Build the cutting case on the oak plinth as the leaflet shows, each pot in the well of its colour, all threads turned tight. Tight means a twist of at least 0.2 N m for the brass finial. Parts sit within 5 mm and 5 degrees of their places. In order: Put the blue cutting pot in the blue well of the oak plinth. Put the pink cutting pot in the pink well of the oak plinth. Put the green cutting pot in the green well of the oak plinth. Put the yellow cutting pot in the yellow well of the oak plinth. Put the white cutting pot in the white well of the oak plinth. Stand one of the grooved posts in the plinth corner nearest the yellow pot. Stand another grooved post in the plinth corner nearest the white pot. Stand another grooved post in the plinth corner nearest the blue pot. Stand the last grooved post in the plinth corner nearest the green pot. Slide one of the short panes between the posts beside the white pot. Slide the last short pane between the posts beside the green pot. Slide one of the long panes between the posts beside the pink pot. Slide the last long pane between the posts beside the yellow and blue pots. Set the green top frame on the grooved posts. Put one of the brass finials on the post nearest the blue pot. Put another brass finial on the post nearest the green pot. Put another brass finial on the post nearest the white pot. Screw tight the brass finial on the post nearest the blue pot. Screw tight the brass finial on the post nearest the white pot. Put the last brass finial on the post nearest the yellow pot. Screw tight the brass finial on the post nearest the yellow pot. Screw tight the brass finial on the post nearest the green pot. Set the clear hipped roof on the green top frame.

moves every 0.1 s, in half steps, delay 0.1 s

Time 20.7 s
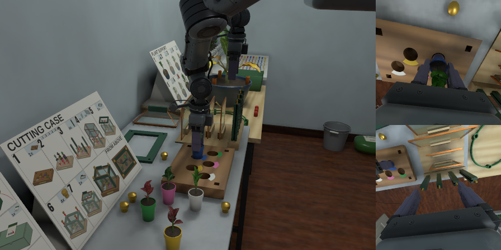C523 R548580567500600500523500597094e586478621 L514630510500600500524500597042e511516451

L500512502
L500504500
hold
hold
L500500500500500500516
hold
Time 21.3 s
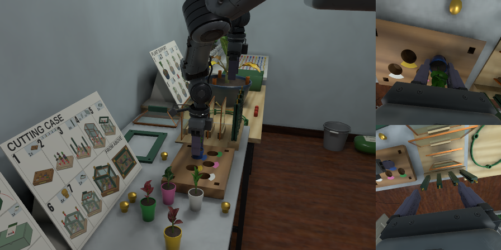C523 R548580567500600500523500597094e586478621 L514633510500600500524500597042e513518452

hold
hold
hold
hold
L500496500
L500480500
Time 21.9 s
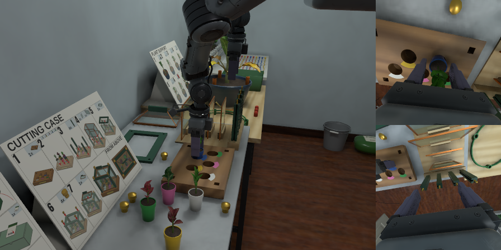C523 R548580567500600500523500597094e586478621 L514633510500600500524500597058e513518452

L500458500
L498426502
L497406495e459446478
L489414478
L480434455498500500512
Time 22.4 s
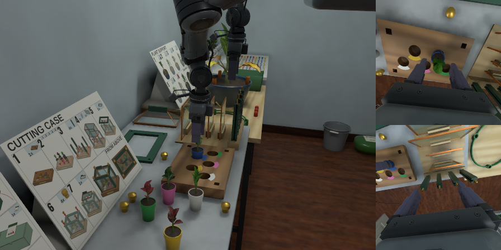C523 R548580567500600500523500597094e586478621 L514618510500600500524500597058e506509448

L470466427
L463492408
L460504399
L458504399
L460504399
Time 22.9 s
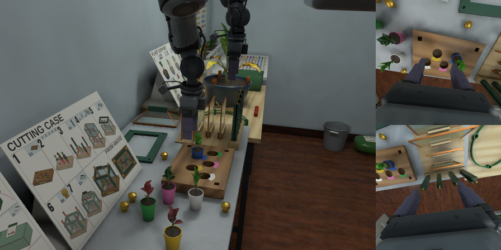C523 R548580567500600500523500597094e586478621 L505610490500600500524500597070e498502427

L460504401e495478412
L460504401e500478417
L459504407e506480422
L470510427e507488442
L483512453
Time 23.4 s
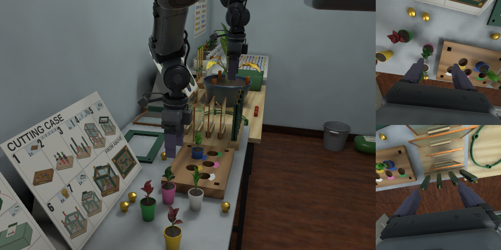C523 R548580567500600500523500597094e586478621 L494611462500600500524500597070e497497403

L491508478
hold
hold
hold
L500518500
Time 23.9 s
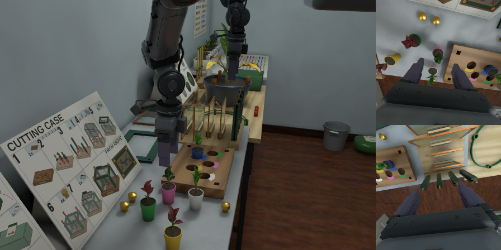C523 R548580567500600500523500597094e586478621 L491612456500600500524500597070e498496398

L498540500
L500560500
L500572500
L500572498
L500564500
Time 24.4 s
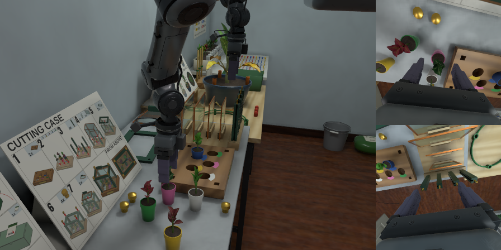C523 R548580567500600500523500597094e586478621 L491627456500600499524500597070e499504403

L500546500
L500530500
L500514500
hold
hold
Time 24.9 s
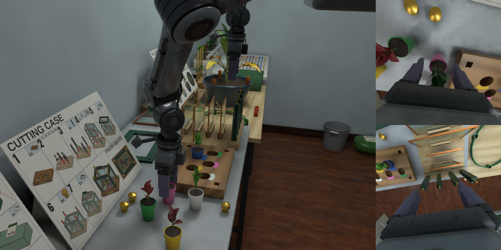C523 R548580567500600500523500597094e586478621 L491636456500600500524500597070e502511407

L498500500500500500468
hold
hold
hold
hold
hold
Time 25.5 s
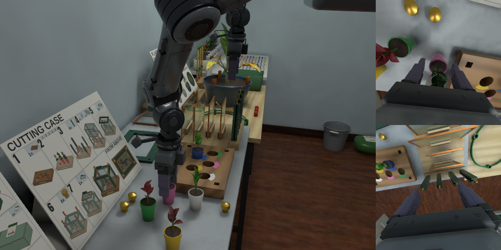C523 R548580567500600500523500597094e586478621 L491636456500600500524500597057e502511407

hold
hold
L500500500500500500494
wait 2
L500482500
L502460502
L510440514500502500500e486460488
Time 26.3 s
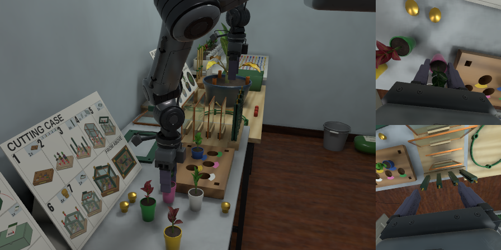C523 R548580567500600500523500597094e586478621 L491633456500600500524500597042e501510406

L524430530500504500500e484460500
L541452553500506500500e489482523
L554482571500508498500e495506550
L563496582500510498500
L562500584500510500500
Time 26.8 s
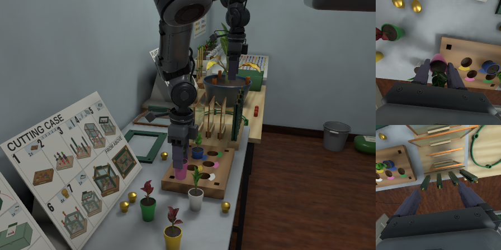C523 R548580567500600500523500597094e586478621 L501622469500600500530500596042e498504409

L561500582500510500500
L561500580500510500500
L559502580500508500500
L558504575500508500500
L542512557500508500500
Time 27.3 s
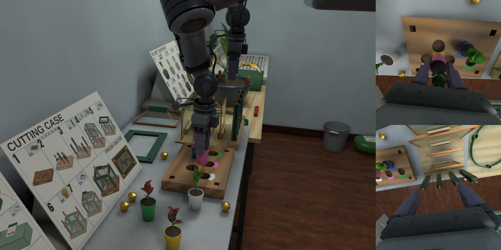C523 R548580567500600500523500597094e586478621 L518622492500600500538500593042e502511430

L524518532
L510512512
hold
hold
L498512498
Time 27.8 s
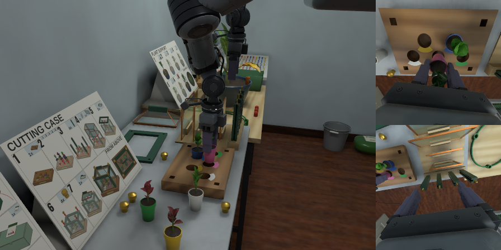C523 R548580567500600500523500597094e586478621 L523625498500600500540500591042e505514439

L498524500
L500528500
L500528500
L500528500
L500524500
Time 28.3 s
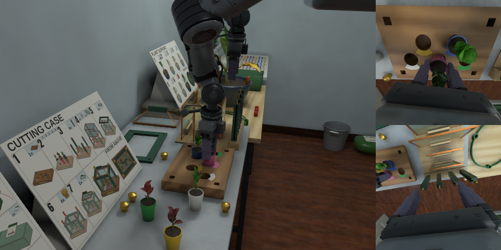C523 R548580567500600500523500597094e586478621 L523631498500600500540500591042e507517440

L498514500
L500504500
hold
hold
L500502500500500500516
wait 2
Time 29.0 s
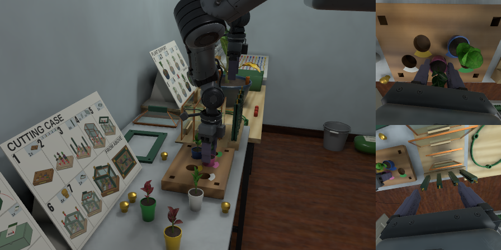C523 R548580567500600500523500597094e586478621 L523634498500600500541500591042e509519440

hold
hold
hold
L500488500
L500470500e486480498
L498446500e477466493
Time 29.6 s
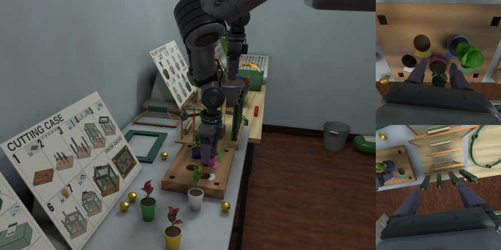C523 R548580567500600500523500597094e586478621 L523633498500600500541500591058e508519440

L498420500
L495408493
L485416480500498500500
L468442457500496500512
L451476432498494500500
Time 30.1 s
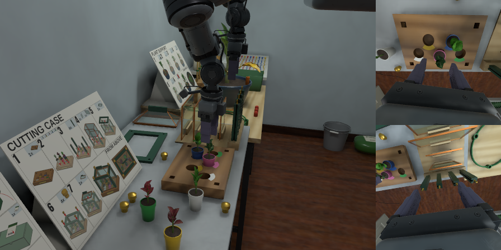C523 R548580567500600500523500597094e586478621 L521612496500600500540500592058e501507434

L441498419498494500500
L440504414500494498500
L440502416500494498500e492472418
L438502416500494500500
L440502416500492500500
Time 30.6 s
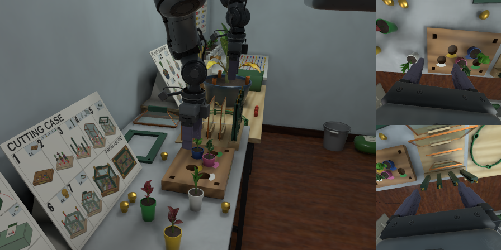C523 R548580567500600500523500597094e586478621 L506610474500600500535500594070e497500413

L440502414500492500500
L440502416500494500500
L440502416500494500500
L439506418500492500500
L439510418500492502500
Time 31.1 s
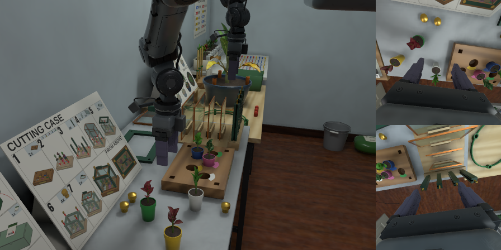C523 R548580567500600500523500597094e586478621 L489610451500600500528500596070e499495393

L453518436
L475528464500498500500e503506496
L490528486
hold
hold
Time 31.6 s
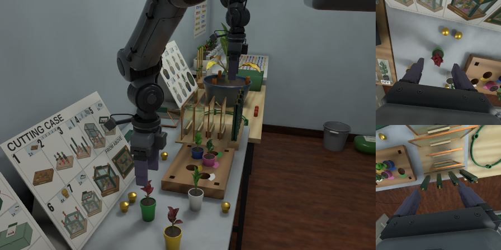C523 R548580567500600500523500597094e586478621 L479616437500600500525500597070e501495387

L500500500
hold
hold
L500514500
L500532498
L502550498
